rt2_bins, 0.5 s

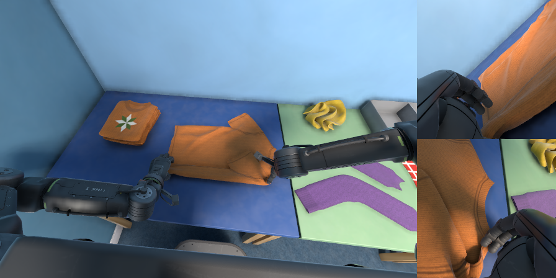R 390 -202 804, -19 14 -97, 78 -58 -24, 41, tips 13 13 104, 18 66 105, 3 66 105, -11 66 102, -23 68 92. L 392 170 802, 38 -1 -92, -92 2 -38, 39, tips 12 -14 104, 18 -66 105, 4 -66 105, -11 -66 102, -23 -68 92. Base. Head 5 54. Camera 125 6 1381, 58 5 -81, 8 -100 0

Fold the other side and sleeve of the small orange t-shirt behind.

0 125 124 148 124 124 137 127 128 128 128 128 128 128 128 128 128 128 128 128 128 128 128 120 129 147 127 136 128 127 128 128 129 128 128 128 128 128 128 128 128 128 128 128 128 128 128 128 128 128
